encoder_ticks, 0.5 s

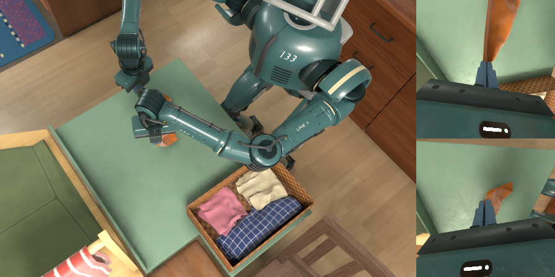R joints 112 40 -103 96 -73 90 128, 475 -182 151, -1 1 -100, -96 -27 0, 2. L joints 93 4 -75 64 86 -104 -58, 524 -12 148, 0 -1 -100, -89 46 0, 2. Torso joints 247. Base. Camera 734 437 1212, -28 -31 -91, -79 61 4
3325,2504,878,3136,1222,3074,3503,2,3105,2092,1190,2772,3030,863,1392,2,247,0,0,2048

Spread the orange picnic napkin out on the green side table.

3378,2469,904,3064,1269,3145,3512,0,3220,2134,1125,2807,3171,858,1574,0,246,0,0,2048
